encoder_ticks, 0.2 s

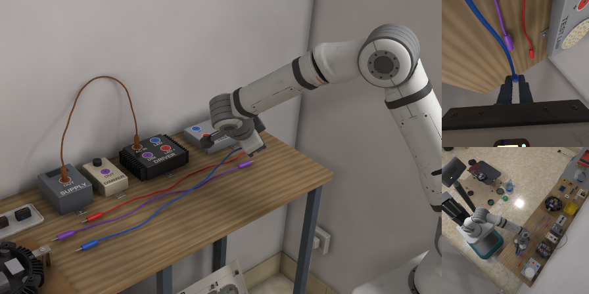R joints -33 28 100 -48 69 -19, 571 150 80, 28 -64 -71, 91 -6 41, 11. Torso joints 386. Camera -402 916 850, 70 -47 -54, -54 -84 4
1671,2368,3191,1505,2835,1826,11,386

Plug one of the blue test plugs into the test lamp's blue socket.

1695,2322,3194,1522,2737,1954,0,386
